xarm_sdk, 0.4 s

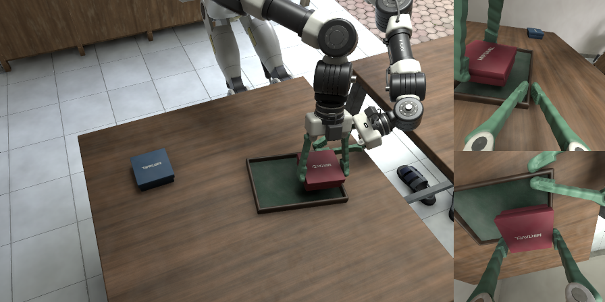R 865 -184 78, 33 -8 -94, 22 98 0, 99. L 763 -125 28, -20 -88 -42, -98 22 0, 7. Camera 1281 -614 825, -59 24 -77, 37 93 0
right.set_servo_cartesian([864.7, -184.0, 77.6, -179.8, 19.9, 167.3])
right.set_gripper_position(676)
left.set_servo_cartesian([763.0, -124.8, 27.8, 179.8, -65.0, -102.4])
left.set_gripper_position(46)

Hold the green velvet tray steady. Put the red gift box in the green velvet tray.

right.set_servo_cartesian([865.6, -184.0, 65.1, -179.8, 19.9, 166.9])
right.set_gripper_position(651)
left.set_servo_cartesian([762.9, -124.8, 28.1, 179.8, -65.0, -102.5])
left.set_gripper_position(30)
